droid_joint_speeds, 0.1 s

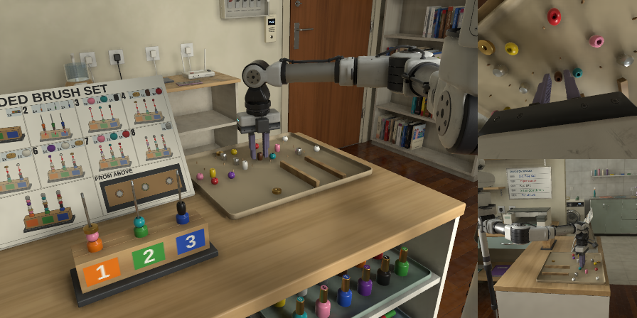R joints 43 89 -93 86 88 -88 58, 816 -2 25, 0 -2 -100, -26 -97 2, 25. Torso joints 656. Base. Camera -18 516 426, 81 -44 -39, -49 -87 -3

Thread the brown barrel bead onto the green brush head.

[0.00, 0.00, 0.00, 0.00, 0.00, 0.00, 0.00, 0.91, 0.000, 0.000, 0.000, 0.00]
